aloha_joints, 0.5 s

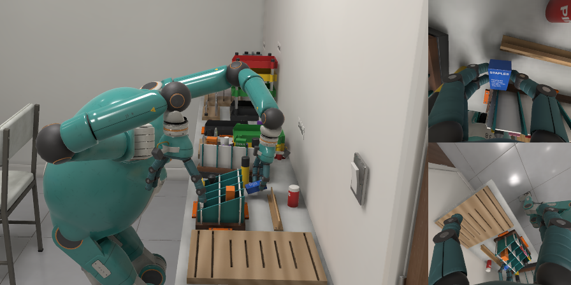R joints 118 146 -66 124 120 -109 -140, 226 -486 214, 0 0 -100, -87 49 0, 126, tips 0 -75 145, 12 74 146, -12 74 146. L joints 135 36 -102 88 -62 75 -9, 475 -16 33, -13 4 -99, 16 -99 -6, 31, tips 0 24 145, 12 -24 146, -12 -24 146. Torso joints 368. Base. Camera 318 -1676 754, 0 94 -33, 100 1 2
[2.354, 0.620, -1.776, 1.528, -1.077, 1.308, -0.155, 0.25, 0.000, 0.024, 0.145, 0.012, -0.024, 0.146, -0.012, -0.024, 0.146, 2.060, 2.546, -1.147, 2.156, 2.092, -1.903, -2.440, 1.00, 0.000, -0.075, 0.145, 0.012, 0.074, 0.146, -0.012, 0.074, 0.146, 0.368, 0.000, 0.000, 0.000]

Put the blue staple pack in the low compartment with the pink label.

[2.498, 0.624, -1.894, 1.722, -1.264, 1.193, 0.327, 0.13, 0.000, 0.013, 0.141, 0.012, -0.015, 0.144, -0.012, -0.015, 0.143, 2.061, 2.546, -1.147, 2.156, 2.091, -1.903, -2.440, 1.00, 0.000, -0.075, 0.145, 0.012, 0.074, 0.146, -0.012, 0.074, 0.146, 0.369, 0.000, 0.000, 0.000]
